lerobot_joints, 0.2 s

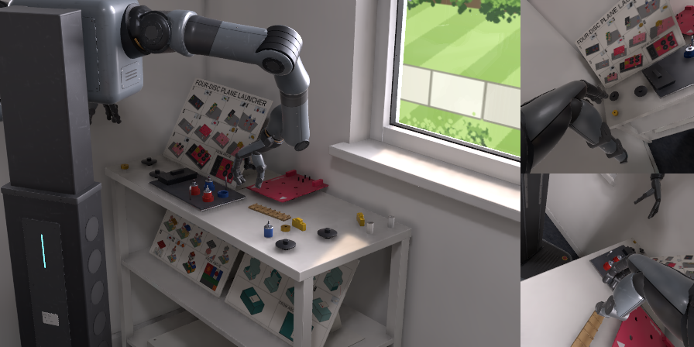R joints -8 89 -44 99 -43 40 65, 321 -349 102, 0 0 -100, 17 98 0, 40, tips 17 19 124, 26 75 125, 6 75 125, -13 41 66. L joints -16 31 -23 136 13 -71 15, 419 179 194, 0 0 -100, -94 34 0, 96, tips 17 13 122, 29 -106 123, 6 -107 125, -18 -107 121. Torso joints 772. Base. Camera -1542 -1036 849, 89 31 -34, 33 -94 0
{"right_j1.pos": -7.9, "right_j2.pos": 89.4, "right_j3.pos": -44.0, "right_j4.pos": 99.1, "right_j5.pos": -42.6, "right_j6.pos": 40.3, "right_j7.pos": 65.5, "right_grip.pos": 41, "right_thumb_x.pos": 16.8, "right_thumb_y.pos": 18.8, "right_thumb_z.pos": 123.8, "right_index_x.pos": 26.1, "right_index_y.pos": 75.1, "right_index_z.pos": 125.2, "right_middle_x.pos": 5.6, "right_middle_y.pos": 74.8, "right_middle_z.pos": 124.9, "right_ring_x.pos": -13.1, "right_ring_y.pos": 40.6, "right_ring_z.pos": 66.3, "left_j1.pos": -15.6, "left_j2.pos": 31.1, "left_j3.pos": -22.9, "left_j4.pos": 136.4, "left_j5.pos": 13.4, "left_j6.pos": -71.5, "left_j7.pos": 15.1, "left_grip.pos": 100, "left_thumb_x.pos": 16.9, "left_thumb_y.pos": 12.7, "left_thumb_z.pos": 121.9, "left_index_x.pos": 29.1, "left_index_y.pos": -106.0, "left_index_z.pos": 123.5, "left_middle_x.pos": 5.6, "left_middle_y.pos": -107.0, "left_middle_z.pos": 124.6, "left_ring_x.pos": -18.0, "left_ring_y.pos": -107.0, "left_ring_z.pos": 121.0, "t1.pos": 771.8, "forward.pos": 0.0, "left.pos": 0.0, "turn_left.pos": 0.0}

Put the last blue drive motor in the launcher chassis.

{"right_j1.pos": -3.7, "right_j2.pos": 88.5, "right_j3.pos": -45.9, "right_j4.pos": 93.4, "right_j5.pos": -47.9, "right_j6.pos": 53.5, "right_j7.pos": 55.4, "right_grip.pos": 42, "right_thumb_x.pos": 16.8, "right_thumb_y.pos": 18.6, "right_thumb_z.pos": 123.8, "right_index_x.pos": 25.8, "right_index_y.pos": 75.2, "right_index_z.pos": 125.1, "right_middle_x.pos": 5.6, "right_middle_y.pos": 74.9, "right_middle_z.pos": 124.8, "right_ring_x.pos": -13.3, "right_ring_y.pos": 40.5, "right_ring_z.pos": 66.4, "left_j1.pos": -15.6, "left_j2.pos": 31.1, "left_j3.pos": -22.9, "left_j4.pos": 136.4, "left_j5.pos": 13.4, "left_j6.pos": -71.5, "left_j7.pos": 15.1, "left_grip.pos": 100, "left_thumb_x.pos": 16.8, "left_thumb_y.pos": 12.6, "left_thumb_z.pos": 122.0, "left_index_x.pos": 29.1, "left_index_y.pos": -106.0, "left_index_z.pos": 123.5, "left_middle_x.pos": 5.6, "left_middle_y.pos": -106.9, "left_middle_z.pos": 124.6, "left_ring_x.pos": -18.0, "left_ring_y.pos": -107.0, "left_ring_z.pos": 121.0, "t1.pos": 771.9, "forward.pos": 0.0, "left.pos": 0.0, "turn_left.pos": 0.0}
